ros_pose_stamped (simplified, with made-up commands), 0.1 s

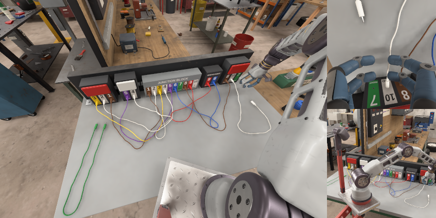R 935 -165 72, 0 15 -99, -47 87 13, 23, tips 19 -19 130, 18 20 131, -18 19 130, -18 -19 130. Base. Head 16 55. Camera 242 210 594, 55 16 -82, 28 -96 0
pose: {position: {x: 0.9347, y: -0.1654, z: 0.0721}, orientation: {x: -0.242, y: 0.968, z: 0.071, w: 0.017}}
gripper: {position: 0.0228}
thumb: {thumb_x: 0.0187, thumb_y: -0.0192, thumb_z: 0.1303}
index: {index_x: 0.0184, index_y: 0.0196, index_z: 0.1305}
middle: {middle_x: -0.0184, middle_y: 0.0190, middle_z: 0.1303}
ring: {ring_x: -0.0184, ring_y: -0.0194, ring_z: 0.1304}
base: {forward: 0.0000, left: 0.0000, turn_left: 0.000}
head: {pan: 0.282, tilt: 0.962}

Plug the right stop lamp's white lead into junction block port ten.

pose: {position: {x: 0.9048, y: -0.1964, z: 0.0687}, orientation: {x: -0.251, y: 0.967, z: 0.042, w: 0.013}}
thumb: {thumb_x: 0.0187, thumb_y: -0.0195, thumb_z: 0.1304}
index: {index_x: 0.0184, index_y: 0.0199, index_z: 0.1307}
middle: {middle_x: -0.0184, middle_y: 0.0195, middle_z: 0.1305}
ring: {ring_x: -0.0184, ring_y: -0.0199, ring_z: 0.1301}
